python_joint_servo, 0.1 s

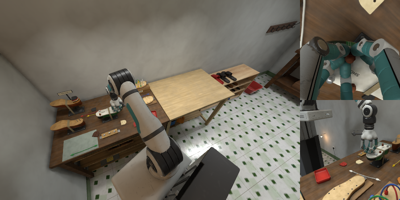R joints 8 58 80 0 42 -61, 675 -82 128, 0 0 -100, 60 80 0, 20, tips 0 -14 144, 14 -4 145, 20 9 146, -16 9 145, -15 -6 145. Torso joints 834. Base. Camera 0 133 978, 49 -45 -75, -68 -74 0
arm.servo_j([0.134, 1.013, 1.395, 0.000, 0.735, -1.066])
arm.gripper.move(0.020)
arm.move_thumb(0.000, -0.014, 0.144)
arm.move_index(0.014, -0.004, 0.145)
arm.move_middle(0.020, 0.009, 0.146)
arm.move_ring(-0.016, 0.009, 0.145)
arm.move_little(-0.015, -0.006, 0.145)
torso.move(0.834)
base.move(0.000, 0.000, 0.000)

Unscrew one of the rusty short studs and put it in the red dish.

arm.servo_j([0.136, 1.016, 1.392, 0.010, 0.730, -0.631])
arm.gripper.move(0.017)
arm.move_middle(0.008, 0.013, 0.146)
arm.move_ring(-0.017, 0.009, 0.145)
arm.move_little(-0.014, -0.007, 0.146)
